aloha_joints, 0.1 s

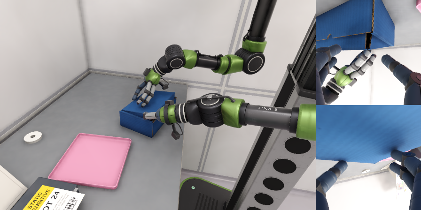R joints -37 -8 108 -23 -63 -78, 452 75 103, 27 63 -73, -73 63 27, 72, tips 0 -45 145, 12 45 147, -12 43 147. L joints -12 -49 122 -75 -20 -30, 337 156 124, 71 -49 -50, 59 81 4, 71, tips 0 31 146, 12 -53 147, -12 -62 147. Torso joints 752. Base. Camera 108 674 512, 33 -78 -53, -91 -42 6
[-0.215, -0.857, 2.133, -1.312, -0.355, -0.520, 0.56, 0.000, 0.031, 0.146, 0.012, -0.053, 0.147, -0.012, -0.062, 0.147, -0.654, -0.141, 1.880, -0.403, -1.101, -1.362, 0.57, 0.000, -0.045, 0.145, 0.012, 0.045, 0.147, -0.012, 0.043, 0.147, 0.752, 0.000, 0.000, 0.000]

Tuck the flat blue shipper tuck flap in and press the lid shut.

[-0.093, -0.852, 2.192, -1.108, -0.400, -0.681, 0.51, 0.000, 0.028, 0.144, 0.012, -0.046, 0.147, -0.012, -0.056, 0.147, -0.710, -0.194, 1.861, -0.576, -0.967, -1.223, 0.57, 0.000, -0.045, 0.146, 0.012, 0.045, 0.148, -0.012, 0.044, 0.147, 0.752, 0.000, 0.000, 0.000]
